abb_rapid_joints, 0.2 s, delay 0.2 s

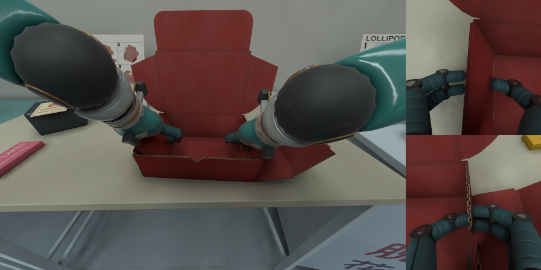R joints 75 47 -91 119 -161 80 16, 480 -116 23, 69 -2 -72, -3 -100 0, 0, tips 0 -10 129, 12 5 130, -12 5 130. L joints 91 50 -105 119 -148 66 20, 478 115 31, 59 -4 -81, -5 -100 2, 36, tips 0 34 130, 12 -19 130, -12 -19 130. Torso joints 475. Base. Head 0 35. Camera 195 0 244, 82 0 -57, 0 -100 0
T_ROB_R: MoveAbsJ [75.0,46.9,-91.2,119.3,-160.6,80.5,16.3], vmax, fine, tool0;
T_ROB_R: g_MoveTo 0.0;
T_ROB_R: Set_thumb [0.0,-10.1,129.3];
T_ROB_R: Set_index [11.5,4.6,129.7];
T_ROB_R: Set_middle [-11.5,4.8,130.0];
T_ROB_L: MoveAbsJ [91.1,49.7,-104.8,119.4,-147.6,65.5,20.0], vmax, fine, tool0;
T_ROB_L: g_MoveTo 36.0;
T_ROB_L: Set_thumb [0.0,34.3,130.1];
T_ROB_L: Set_index [11.5,-18.6,129.6];
T_ROB_L: Set_middle [-11.5,-19.1,129.8];
Set_torso [474.8];
Set_base [0.0,0.0,0.0];
Set_head [0.0,35.0];

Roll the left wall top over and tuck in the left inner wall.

T_ROB_R: MoveAbsJ [74.6,46.6,-91.7,119.1,-162.4,81.1,17.0], vmax, fine, tool0;
T_ROB_R: Set_thumb [0.0,2.8,121.8];
T_ROB_R: Set_index [11.5,-4.7,122.6];
T_ROB_R: Set_middle [-11.5,-9.3,121.0];
T_ROB_L: MoveAbsJ [90.8,49.6,-105.3,118.6,-147.3,65.3,19.4], vmax, fine, tool0;
T_ROB_L: g_MoveTo 32.2;
T_ROB_L: Set_thumb [0.0,29.6,129.8];
T_ROB_L: Set_index [11.5,-19.0,129.9];
T_ROB_L: Set_middle [-11.5,-19.2,129.8];
Set_base [0.0,-0.1,0.0];
